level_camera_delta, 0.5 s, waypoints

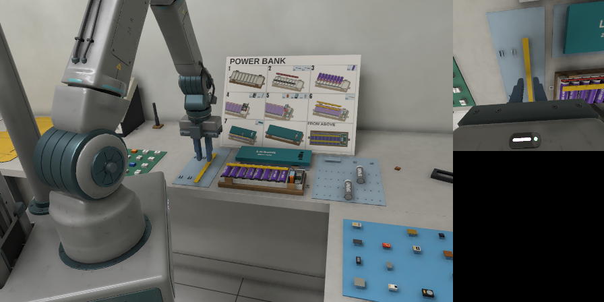R -101 460 873, 0 100 0, 96 0 -29, 20. Base. Camera 501, -4 46 89, 100 8 0

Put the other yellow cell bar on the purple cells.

R501526500 B500500500
